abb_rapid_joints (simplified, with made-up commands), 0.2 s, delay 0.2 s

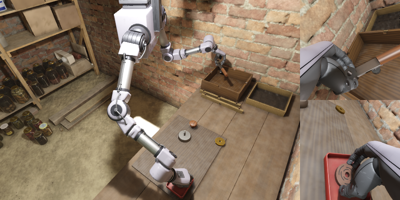R joints -10 53 68 97 -48 -71, 346 -588 36, 1 0 -100, 86 50 1, 52, tips 15 14 124, 24 81 125, 5 82 125, -11 40 65, -27 38 58. L joints 6 12 107 -2 -78 28, 506 360 187, 3 -6 -100, -91 -42 -1, 22, tips 15 -28 124, 22 -65 125, 5 -65 124, -12 -43 56, -28 -40 51. Torso joints 785. Base. Camera 378 -1013 982, -25 70 -66, 96 27 -8
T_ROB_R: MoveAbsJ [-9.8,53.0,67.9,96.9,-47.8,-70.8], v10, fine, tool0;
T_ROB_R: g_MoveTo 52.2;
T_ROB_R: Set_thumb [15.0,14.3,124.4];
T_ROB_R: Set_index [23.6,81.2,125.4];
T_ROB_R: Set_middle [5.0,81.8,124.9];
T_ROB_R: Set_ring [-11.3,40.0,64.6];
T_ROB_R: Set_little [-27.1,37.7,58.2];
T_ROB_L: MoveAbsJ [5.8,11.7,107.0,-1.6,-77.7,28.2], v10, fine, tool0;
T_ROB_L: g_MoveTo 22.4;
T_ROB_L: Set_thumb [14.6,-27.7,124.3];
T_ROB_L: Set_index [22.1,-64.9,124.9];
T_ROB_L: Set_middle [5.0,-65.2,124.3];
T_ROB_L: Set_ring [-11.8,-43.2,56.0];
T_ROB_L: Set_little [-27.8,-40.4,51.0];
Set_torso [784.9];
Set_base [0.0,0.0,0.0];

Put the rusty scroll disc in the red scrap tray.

T_ROB_R: MoveAbsJ [-23.3,61.9,89.0,94.5,-32.1,-49.9], v500, fine, tool0;
T_ROB_R: g_MoveTo 64.1;
T_ROB_R: Set_thumb [14.9,6.1,124.4];
T_ROB_R: Set_index [23.9,87.2,125.3];
T_ROB_R: Set_middle [5.0,87.2,124.8];
T_ROB_R: Set_ring [-11.3,40.2,66.2];
T_ROB_R: Set_little [-27.1,37.8,59.8];
T_ROB_L: MoveAbsJ [5.8,11.8,107.1,-1.5,-77.8,28.3], v10, fine, tool0;
T_ROB_L: g_MoveTo 7.6;
T_ROB_L: Set_thumb [18.1,-56.7,114.0];
T_ROB_L: Set_index [21.1,-50.7,120.0];
T_ROB_L: Set_middle [5.0,-51.7,119.2];
T_ROB_L: Set_ring [-11.7,-43.3,56.1];
T_ROB_L: Set_little [-27.6,-40.5,51.0];
Set_base [-0.1,-0.1,0.0];
